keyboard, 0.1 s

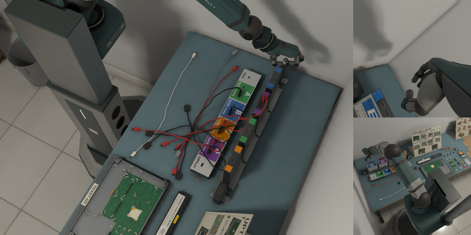R 296 1205 787, 13 98 -12, 98 -15 -12, 11, tips 17 29 106, 18 66 108, 6 44 74. Base. Camera 1431, -7 89 45, 100 7 0

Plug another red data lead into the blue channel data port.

> a9 r2 s10 i2 e3 j1 x1
